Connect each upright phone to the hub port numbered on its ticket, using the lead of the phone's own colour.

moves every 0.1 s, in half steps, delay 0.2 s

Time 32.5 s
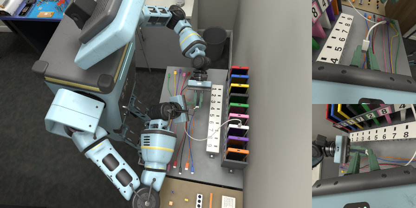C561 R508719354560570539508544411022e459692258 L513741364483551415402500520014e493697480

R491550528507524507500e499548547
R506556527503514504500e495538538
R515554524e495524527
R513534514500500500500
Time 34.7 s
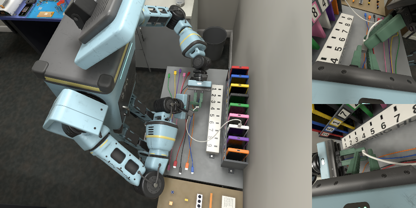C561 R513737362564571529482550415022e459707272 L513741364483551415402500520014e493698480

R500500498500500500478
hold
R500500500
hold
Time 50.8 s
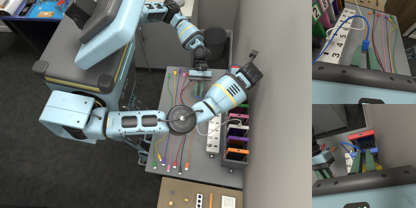C561 R565716388512582556598499479011e493668316 L515740378483550415402501520014e486695490

hold
hold
hold
hold
R500512498
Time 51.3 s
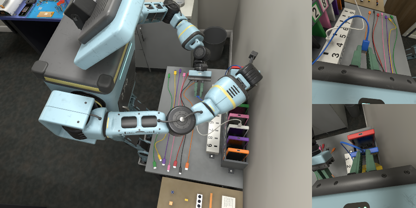C561 R565717388512581557598500479011e493669316 L515740378483550415402501520014e486695490

R500504500496500501511e500490502
R500502500
hold
hold
R498494498
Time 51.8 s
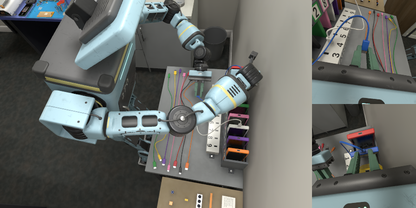C561 R565717388512582556598500479022e493668316 L515740378483550415402501520014e486695490

R496464493
R497434484
R496418478502500500500
R488424482504504501500
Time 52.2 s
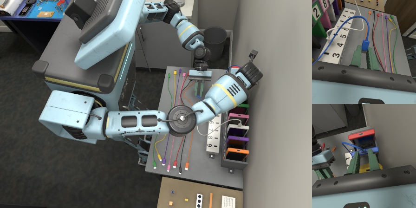C561 R564714387512582555598500479022e494667314 L515740378484550415402501520014e486695490

R468446494507514503500e498480439
R444472505509522504500
R427490513509528506500
R422498516512532508500
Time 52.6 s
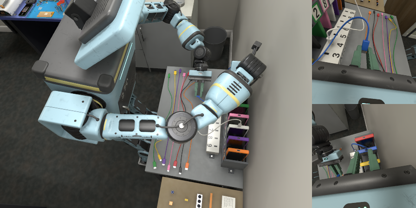C561 R560697384516581557596501472022e493660300 L515740378483550415402501520014e486695490

R424508515512534510500
R429512510512534510500 L500502500
R440516504512534508500
R448520496512534508500e487508468
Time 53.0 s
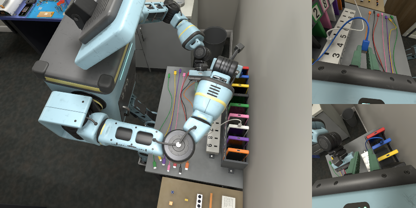C561 R545697387525577559588508453022e491661290 L515740378484550415402501520014e486695490

R455524491512534510500
R461526488512534510500
R464530485510536508500
R466528484510536508500
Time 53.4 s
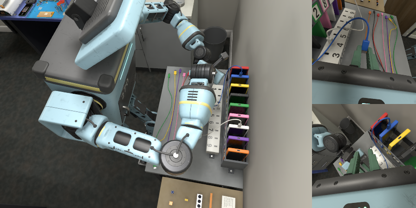C561 R534701387535574558573517433022e488664283 L515740378483550415402501520014e486695490

R466528484512534508500
R466528482512534508500
R466530482512534508500
R466530482512534508500
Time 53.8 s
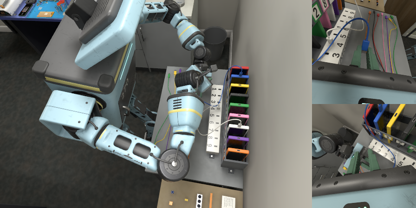C561 R526707383546572553552527419022e485672279 L515740378483550415402501520014e486695490

R466530482512534508500e482544500
R466528482510534508500e482542504
R466530482510534508500e481546506
R464530483512534508500e477548509
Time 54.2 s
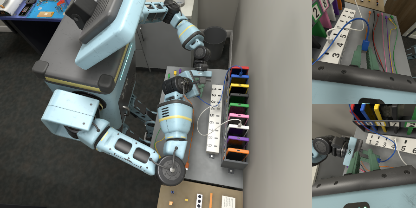C561 R518713380554570546528537411022e480683278 L515740378483550415402501520014e486695490

R464530483512534508500e478548511
R466530482509534506500e476546513
R473540489509532506500e475548517
R484550499509528506500e475546519
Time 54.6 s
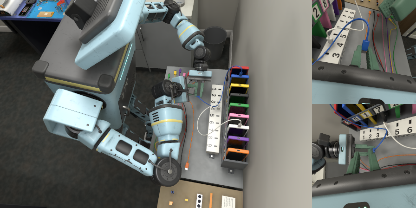C561 R510719376561570537502545411022e476693279 L515740378483550415402501520014e486695490

R500558508505518505500
R515554515
R527540513
R530522506
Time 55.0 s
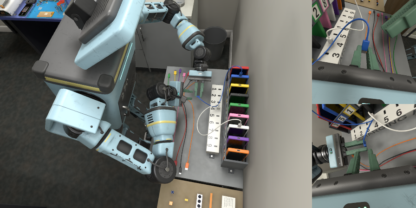C561 R507730375565571528483550415022e471703283 L515740378483550415402501520014e486695490

R531512502
R531508500e508490498
R522506498
hold
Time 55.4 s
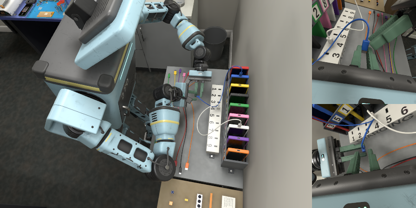C561 R514736377565571528483550415022e471703285 L515740378483550415402501520014e486695490

hold
R498498500500500500478
hold
hold
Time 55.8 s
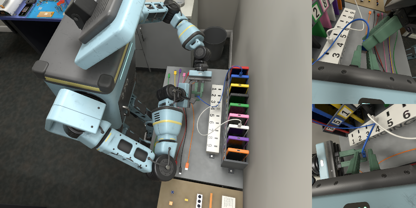C561 R516737377565571528483550415022e471703285 L515740378483550415402501520014e486695490

hold
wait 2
L500500500500500500512
hold
hold
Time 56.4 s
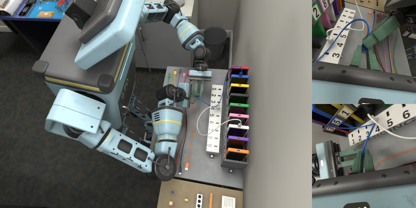C561 R515737377565571528483549415006e471703285 L515740378483550415402501520014e486695490

hold
L503492514
L508474549502500500500
R501502494494500501500 L514468579510500498500
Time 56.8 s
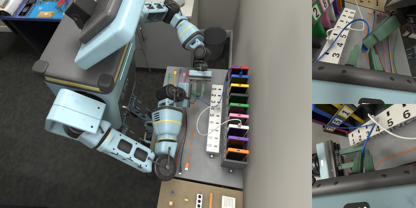C561 R515737377565571528483550415006e471703285 L515740378484550415402501520026e486695490

R502504479480500504500 L513482585522500496500
R505506464469500506500 L510500578531500494500
R506508458465500507500 L508510570535500493500
R504508458463500508500e527472513 L507514566536500495500
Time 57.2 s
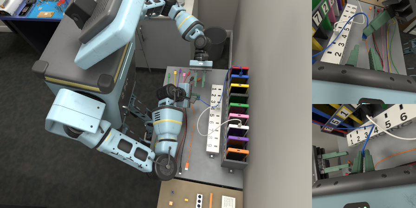C561 R516737375564573524482544412006e472702285 L517735392485557419402501519026e483686498

R504506458463502508500e527472515 L507514566536500495500
R508508460465502507500e521476514 L505512566535500493500
R519516462469500508500 L505512566535500493500
R530522467475500505500 L507512566535500493500
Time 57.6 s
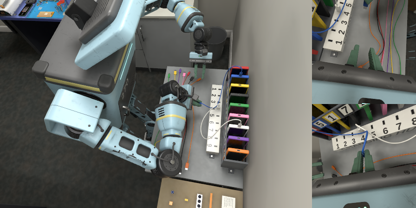C561 R517739364559581500480515403006e478695288 L519738409488579439402500519026e481677504

R542528477 L507512566538500494500
R550524486 L507508556531500494500e503480504
R553516487500500500500 L504504530
R549508490
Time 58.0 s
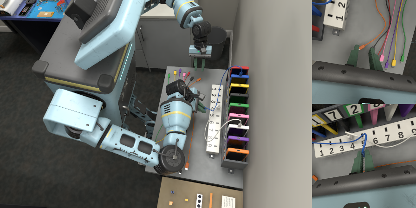C561 R524744358556582488480499402006e480693289 L521741423493592462402500520026e481673505

R544504493 L498502500502500502500
R540500494e509488502 L500500500
R529502494e508488500
R520504496
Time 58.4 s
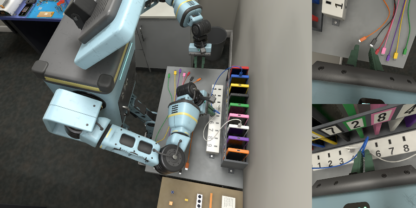C561 R533746356556582488480499402006e480692290 L521741426494594466402500520026e481672505

R508506498
R502508500
R500512498
R500510500
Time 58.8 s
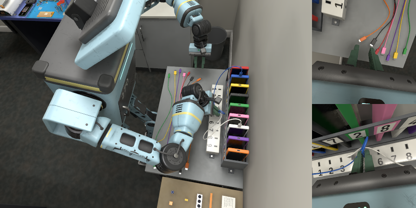C561 R538746355556582488480499402006e482691290 L521741426494594467402500520026e481672505

hold
hold
R498512500
R498520498
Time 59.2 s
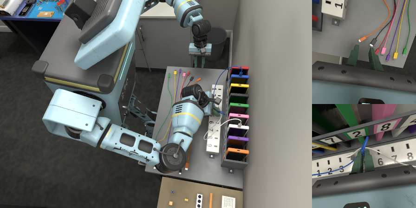C561 R538747355557581488480499402006e481692290 L521741426494594467402500520026e481672505

R498524498
R498522498
R498522498
hold
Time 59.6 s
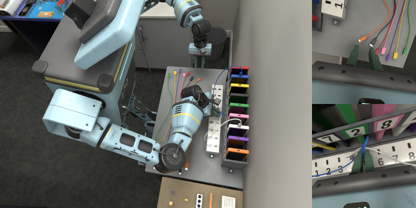C561 R538749355558581488480500402006e481693291 L521741426494594467402500520026e481672505

hold
hold
R498512498
R498504500501500504511
R498502500
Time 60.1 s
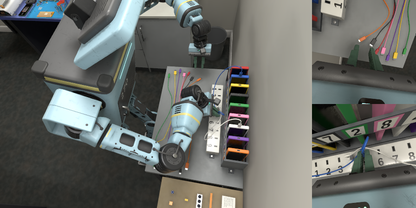C561 R538749355558581488480499402006e481693291 L520741426493594467402500520026e481672505

R500500500
hold
R498494500 L500500500500502500493
R488474502 L500506500507506494500
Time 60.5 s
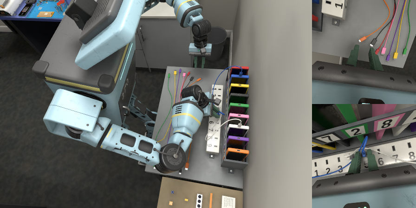C561 R538749355557582488480499402017e481693291 L521741426494594467402500520026e481672505

R475454505500498498500e506480491 L498510498516510489500
R451448510498492500500e505478487 L497512496520514486500
R429454514495484505500e503484485 L499512496520514486500
R418466510494476509500e500488482 L500512498520512488500
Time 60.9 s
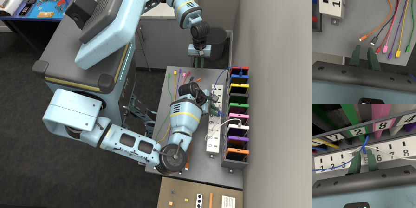C561 R534742356557581488481499402017e481691289 L521742425497596474403504525019e482673504

R418478500492472512506e496488472 L500510498520514488500
R435492482491468514500e490484459 L500510498520514486500
R456502464491466514500e483480446 L499510496520514486500
R470508451491466514500e477476437 L499510496520512486500
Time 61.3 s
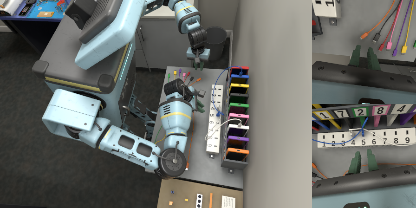C561 R517735358553585495500494400023e481688285 L521744425505599488407509536019e486675501

R479512445491468514500e474474434 L499510496520512486500
R483512444493468514500e470472435 L499508496520514486500
R480514443493468514500e467472437 L500510498520514488500
R480512443491468514500 L500510498520512488500
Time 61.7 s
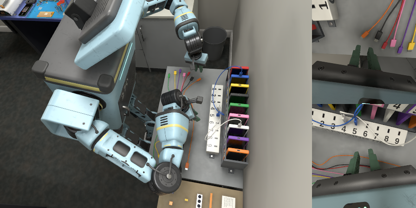C561 R510737345543590502529489405023e475681268 L520747424517599503413513548019e491679495

R480512443491468514500 L499510496520512486500
R480512443493466514500 L499510496520514486500
R480514443493466514500 L500508498520514488500
R480512441491468514500 L500506498520514488500
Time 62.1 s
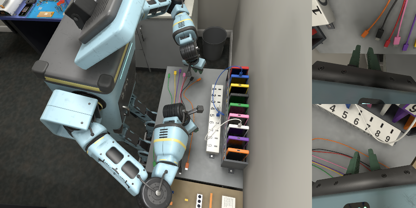C561 R507739334534594505549487414023e469677259 L520748423526596514419514557019e494682491

R480512441491468514500 L499508496520514486500
R480512441491468514500e467472468 L501508496520512486500
R480512441490468512500e469472469 L501508496520512488500
R480512441492468512500 L501506496520514486500
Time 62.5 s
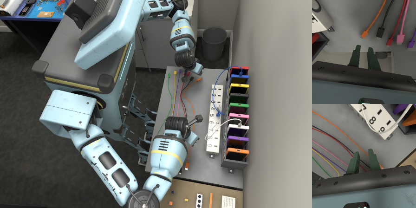C561 R502742321523597507570488430023e461671250 L520750423538589524427512567019e497685486

R480512441493466514500 L499508496520514486500
R482508440491466514500 L499504494520514486500
R479512439491468514500 L499506494520512488500
R479514439491468514500 L499506496520512488500
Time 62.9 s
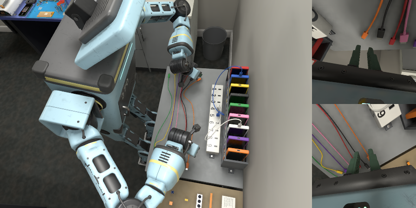C561 R497744307510599505588493453023e452665243 L520752422551579533437508577019e500689478

R482520442490468512500 L501506496520514486500
R488542460494476509500 L501506494518514486500
R493560477497488505500e505516505 L499506494518512488500
R496544491498496502500
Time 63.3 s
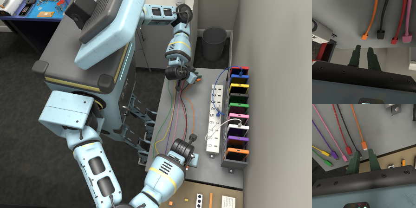C561 R494748296502600500596498471023e448664240 L521753421561570538444503583019e501692473

R500514498 L500500498504502497500
hold
hold
R504512501 L504514497500502500500
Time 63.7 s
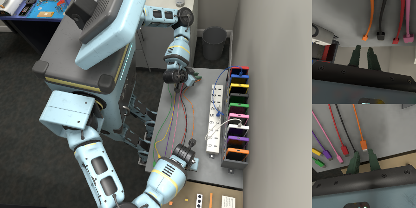C561 R493755294500600500597500475023e449666241 L520753420565564540448500586019e502693469

R510524500 L505526497500504500500
R508524500 L504524497
R504518501 L502518498
R500516500 L500516498
